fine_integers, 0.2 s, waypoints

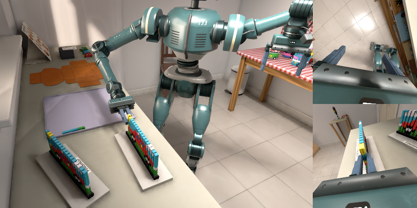R 516 -152 99, 67 67 -33, 71 -71 0, 13. L 348 391 361, 0 0 -100, 0 -100 0, 110. Base. Camera 1187 164 628, -82 -24 -51, -31 95 4
51565,-15239,9877,-20804,-8628,-14852,1331,34820,39115,36119,-31416,-13,-6,11000,0,0,0

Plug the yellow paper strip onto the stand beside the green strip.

51564,-15209,9078,-20786,-8630,-14867,801,34803,39117,36059,-31412,-19,-6,11000,-15,6,0
